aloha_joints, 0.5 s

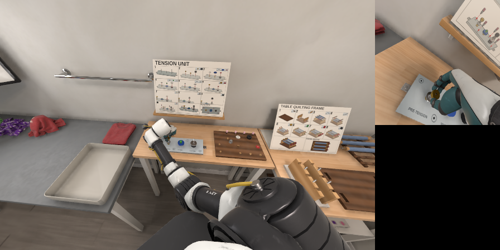R joints 29 -2 77 -27 -79 45, 579 -283 868, 0 1 -100, 71 -71 -1, 16, tips 15 30 124, 25 61 126, 6 62 125, -10 40 59, -21 40 53. Torso joints 375. Base. Head -37 41. Camera 70 -53 1483, 59 -45 -67, -60 -80 1
[0.513, -0.039, 1.346, -0.479, -1.370, 0.781, 0.17, 0.015, 0.030, 0.124, 0.025, 0.061, 0.126, 0.006, 0.062, 0.125, -0.010, 0.040, 0.059, -0.021, 0.040, 0.053, 0.375, 0.000, 0.000, 0.000, -0.642, 0.719]

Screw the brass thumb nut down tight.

[0.813, -0.097, 0.785, -0.703, -1.696, 1.735, 0.02, 0.017, 0.047, 0.118, 0.022, 0.051, 0.123, 0.006, 0.054, 0.122, -0.010, 0.041, 0.057, -0.021, 0.040, 0.052, 0.375, 0.000, 0.000, 0.000, -0.642, 0.719]
